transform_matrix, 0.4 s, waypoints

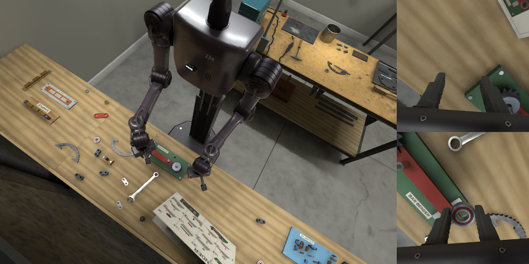R 432 -90 919, 0 -1 -100, 87 -50 1, 34. L 376 200 906, -1 0 -100, 64 -76 0, 50. Base. Camera 632 231 1967, -41 -14 -90, -53 84 11
right matrix: 0.501 0.866 0.002 0.432 0.866 -0.501 -0.009 -0.090 -0.007 0.006 -1.000 0.919; gripper: 0.034
left matrix: 0.765 0.644 -0.006 0.376 0.644 -0.765 -0.003 0.200 -0.006 -0.002 -1.000 0.906; gripper: 0.050
base: 0.000 0.000 0.000

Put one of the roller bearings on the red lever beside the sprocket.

right matrix: 0.295 0.956 -0.004 0.382 0.956 -0.295 0.000 0.018 -0.001 -0.004 -1.000 0.918; gripper: 0.028
left matrix: 0.765 0.644 -0.005 0.376 0.644 -0.765 -0.003 0.201 -0.006 -0.001 -1.000 0.906; gripper: 0.047
